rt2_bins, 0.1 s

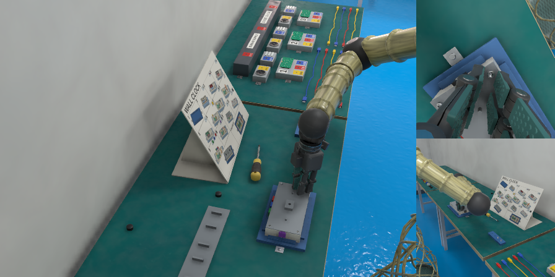R 493 -82 64, 2 1 -100, -60 80 -1, 16. Base. Camera 480 1161 1105, 20 -79 -58, -97 -25 0

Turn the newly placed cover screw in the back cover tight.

0 126 130 127 128 128 166 219 128 128 128
